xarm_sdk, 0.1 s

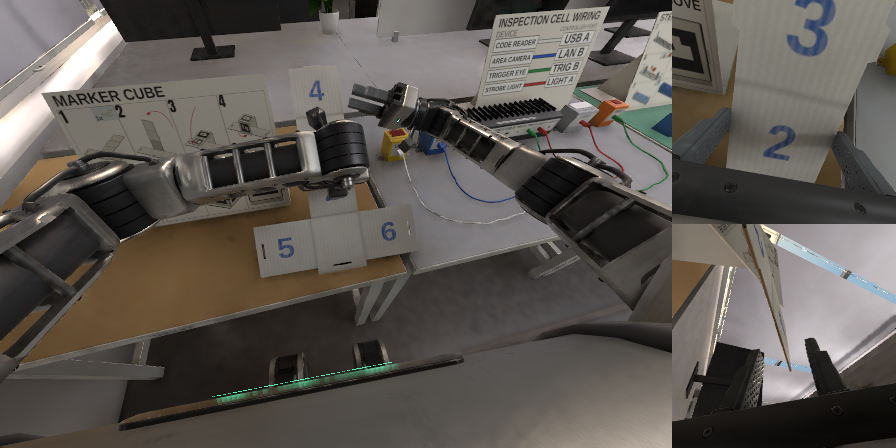R 615 -137 965, 27 94 21, -60 -1 80, 44. L 463 -55 864, 58 0 -81, 2 -100 1, 105. Base. Head -9 55. Camera 111 -11 1212, 57 -9 -82, -16 -99 0
right.set_servo_cartesian([615.2, -137.0, 965.3, 75.2, 34.2, 155.6])
right.set_gripper_position(341)
left.set_servo_cartesian([463.2, -55.4, 864.3, 179.2, -35.6, 1.6])
left.set_gripper_position(810)
base.move(0.0, 0.0, 0.0)
head.move(-9.1, 55.0)

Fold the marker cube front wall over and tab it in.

right.set_servo_cartesian([614.6, -136.7, 965.2, 75.2, 34.2, 155.6])
left.set_servo_cartesian([463.1, -56.0, 866.0, 179.7, -36.0, 1.5])
left.set_gripper_position(710)
